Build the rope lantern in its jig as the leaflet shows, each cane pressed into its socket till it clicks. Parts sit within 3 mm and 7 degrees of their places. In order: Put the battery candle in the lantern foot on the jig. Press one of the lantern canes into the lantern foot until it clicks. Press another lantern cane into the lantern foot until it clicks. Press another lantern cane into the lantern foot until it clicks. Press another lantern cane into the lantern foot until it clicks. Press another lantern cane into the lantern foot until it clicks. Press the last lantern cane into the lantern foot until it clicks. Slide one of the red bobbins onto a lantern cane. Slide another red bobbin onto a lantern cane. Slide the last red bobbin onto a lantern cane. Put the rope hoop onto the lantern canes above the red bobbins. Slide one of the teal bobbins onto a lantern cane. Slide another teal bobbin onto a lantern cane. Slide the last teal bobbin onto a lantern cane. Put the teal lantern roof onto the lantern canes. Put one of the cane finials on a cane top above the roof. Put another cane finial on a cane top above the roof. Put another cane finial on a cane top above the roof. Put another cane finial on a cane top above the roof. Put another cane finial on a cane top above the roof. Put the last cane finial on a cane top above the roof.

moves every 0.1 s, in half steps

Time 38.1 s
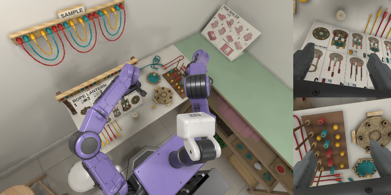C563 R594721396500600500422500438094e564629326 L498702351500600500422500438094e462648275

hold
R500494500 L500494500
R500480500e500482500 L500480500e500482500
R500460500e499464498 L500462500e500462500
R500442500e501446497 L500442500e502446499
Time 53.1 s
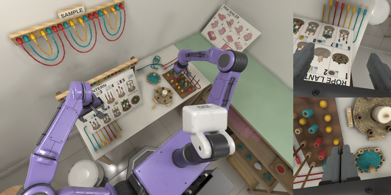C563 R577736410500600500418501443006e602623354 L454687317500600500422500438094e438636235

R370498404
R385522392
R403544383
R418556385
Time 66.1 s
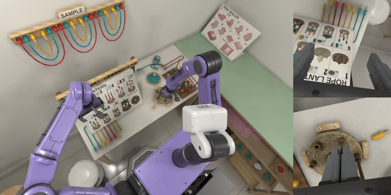C563 R563755375500600500418500443006e575622348 L454687317500600500422500438094e438636235

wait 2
R500500500
R502504499502500499516
hold
R502504499
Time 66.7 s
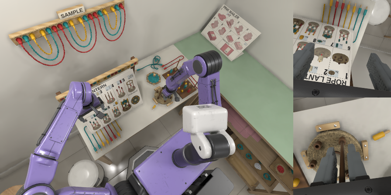C563 R563756375500600500418500443022e574622349 L454687317500600500422500438094e438636235

R500504500500500500500
R500500500
R500488500
R500470500
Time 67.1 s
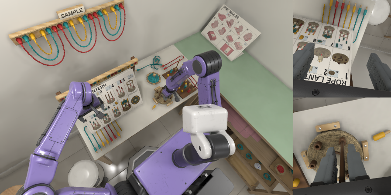C563 R563756375500600500418500443022e574622349 L454687317500600500422500438094e438636235

R500434500
R500400500
R501372502
R507362508
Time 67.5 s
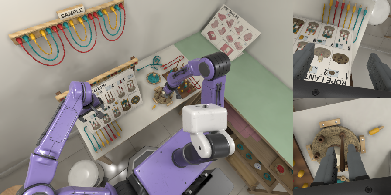C563 R563744376500600500418500443022e579615340 L454687317500600500422500438094e438636235

R529386536
R550422571
R571462604
R584492622
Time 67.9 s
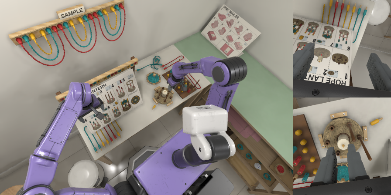C563 R568729383500600500418500443022e587610333 L454687316500600500422500438094e438636235

R592508630
R593516629
R593516629
R593518629
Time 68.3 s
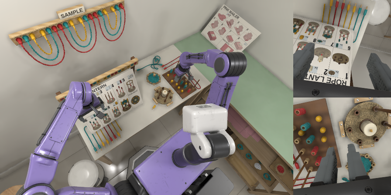C563 R581731402500600499418499443022e594616345 L454687317500600500422500438094e438636235

R594518631
R595518633
R591518628
R586516620
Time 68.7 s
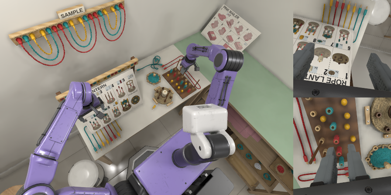C563 R594733421500600499418499443022e600625356 L454687317500600500422500438094e438636234

R571514597
R553510572
R531506544
hold
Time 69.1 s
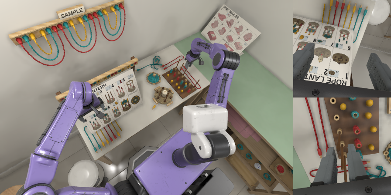C563 R604735434500600499418500443022e604634363 L455687317500600500422500438094e438636235

hold
R501500504
hold
hold
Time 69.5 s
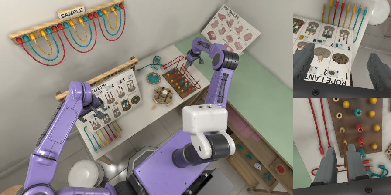C563 R604735435500600500418500443022e605635364 L454687317500600500422500438094e438636235

R500514500
R500530500
R500556500
R500578500
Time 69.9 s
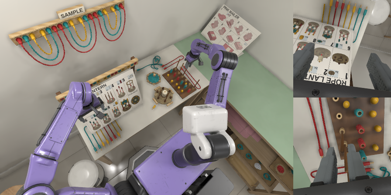C563 R604740435500600500418500443022e605636365 L454687317500600500422500438094e438636235

R500596500
R500600500
R502590499
R500570500
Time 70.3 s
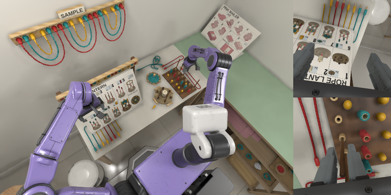C563 R604754435500600500418500443022e604644370 L454687317500600500422500438094e438636235

R500544500
hold
hold
R500502500500500500478
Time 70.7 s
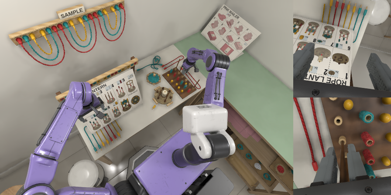C563 R604758435500600500418500443021e604648371 L454687317500600500422500438094e438636235

hold
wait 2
R500498500
R500486500
R499466498
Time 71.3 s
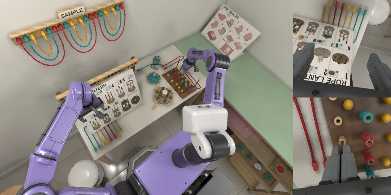C563 R604758435500600500418500443006e604648371 L454687317500600500422500438094e438636235

R488436490
R470412477
R437414453
R406430431
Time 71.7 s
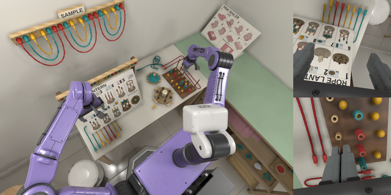C563 R601747433500600500418500443006e603639367 L455687317500600500422500438094e438636235

R382456414
R370476406
R367490402
R367502401
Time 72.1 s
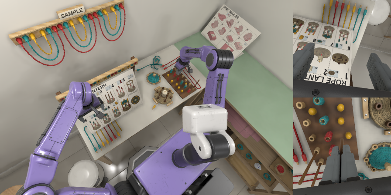C563 R583742420500600500418501443006e593629360 L454687317500600500422500438094e438636235

R367508401
R367512401
R370512404
R378512409
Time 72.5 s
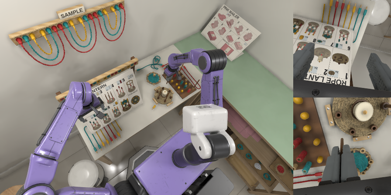C563 R563743406501600500418501443006e581624354 L454687317500600500422500438094e438636235

R401512424
R425510443
R455506466
hold
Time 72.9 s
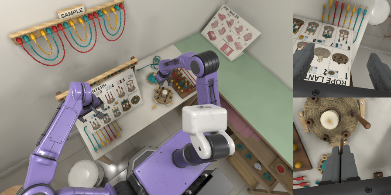C563 R550744396501600500418501443006e572623349 L454687317500600500422500438094e438636235

hold
hold
hold
hold
R500510500
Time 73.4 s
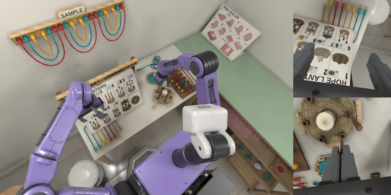C563 R549745395500600500418500443006e572623349 L454687317500600500422500438094e438636235

R500522500
R500536500
R500544500
R500546500
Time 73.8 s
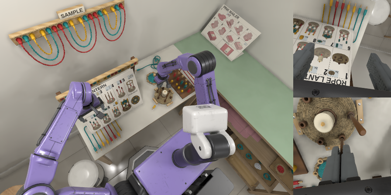C563 R549750395500600500418500443006e571626351 L454687317500600500422500438094e438636235

R500544500
R499542498
R499542498
R499538498
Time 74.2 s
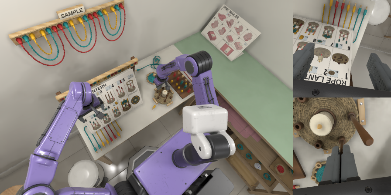C563 R549754395500600500418500443006e569629354 L454687316500600500422500438094e438636235

R501542497
R502542499
hold
hold
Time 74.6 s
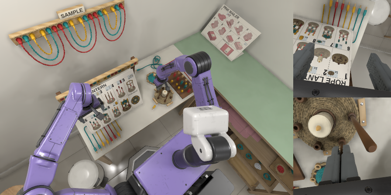C563 R549756395500600501418500443006e569631355 L455687316500600500422500438094e438636235

hold
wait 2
R502520499
R502512499
R502502499
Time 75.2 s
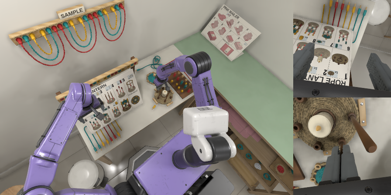C563 R549756395500600501418500443006e569630355 L455687316500600500422500438094e438636235

R502494499
R502492499
hold
hold
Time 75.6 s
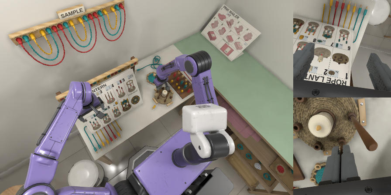C563 R549756395500600500418500443006e569630355 L454687317500600500422500438094e438636235

hold
hold
hold
R500500500
R500504500499500498516
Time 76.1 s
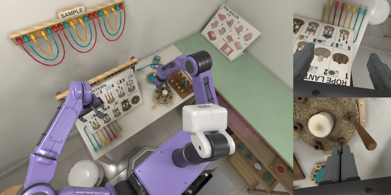C563 R549756395499600500418500443006e570629355 L454687317500600500422500438094e438636235

hold
hold
hold
R502500499
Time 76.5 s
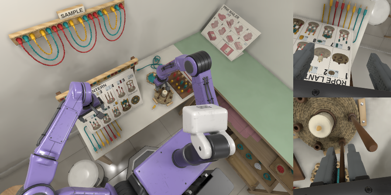C563 R549756395500600500418500443022e569630355 L454687317500600500422500438094e438636235

R502486499
R502468499
R500432500
R500398500
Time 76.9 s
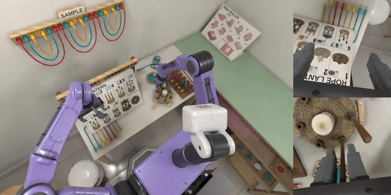C563 R549751395500600500418500443022e570628353 L454687317500600500422500438094e438636235

R504368499
R515358501
R552386508
R595426514
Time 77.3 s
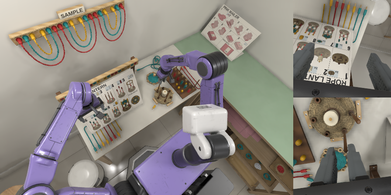C563 R552731396500600500418500443022e576617343 L454687316500600500422500438094e438636235

R632468521
R650496525
R659510526
R661516525
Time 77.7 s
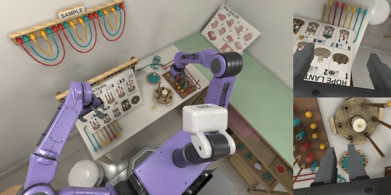C563 R574730399500600500418500443022e589615343 L455687317500600500422500438094e438636235

R660516523
R662518522
R663518524
R664520526e564520517
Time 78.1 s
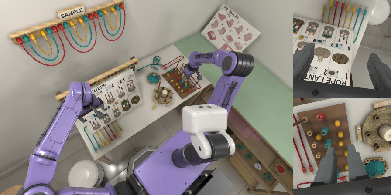C563 R597732403499600500418499443022e602616345 L454687317500600500422500438094e438636235

R659518526e540522521
R648516524e520522525
R621512521e513520523
R591508515e507516519
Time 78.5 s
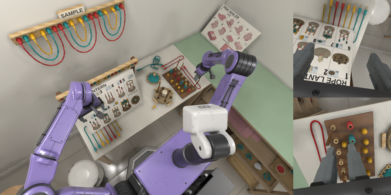C563 R618735406499600499418499443022e608620348 L455687317500600500422500438094e438636235

R557504509e502510512
hold
hold
hold
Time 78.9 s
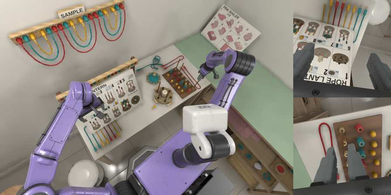C563 R623735407500600500418500443022e608621349 L455687317500600500422500438094e438636235

hold
hold
R500514500
R500530500
R500558500
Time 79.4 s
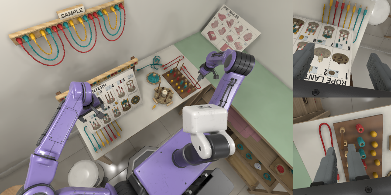C563 R623736407500600500418500443022e608621350 L454687317500600500422500438094e438636235

R500578500
R500596500
R501600502
R500588500
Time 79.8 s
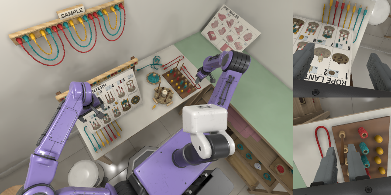C563 R624749407500600499418500443022e610628357 L454687317500600500422500438094e438636235

R500570500
R499544498
hold
hold
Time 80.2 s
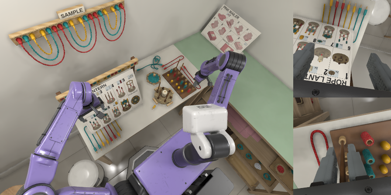C563 R623757407500600500418500443022e611633361 L454687317500600500422500438094e438636235

R500502500500500500478
hold
hold
hold
R500498500
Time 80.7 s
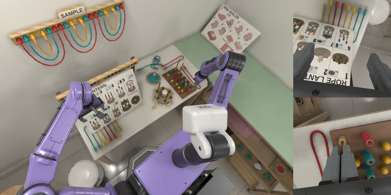C563 R623758407500600500418500443006e611634361 L454687317500600500422500438094e438636235

R500486500
R497466499
R486436492
R468412484
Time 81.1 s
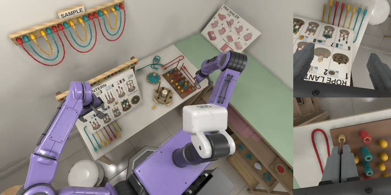C563 R623753407500600500418500443006e611631360 L455687317500600500422500438094e438636235

R432414466
R399432448
R374458436500500500500
R361478431
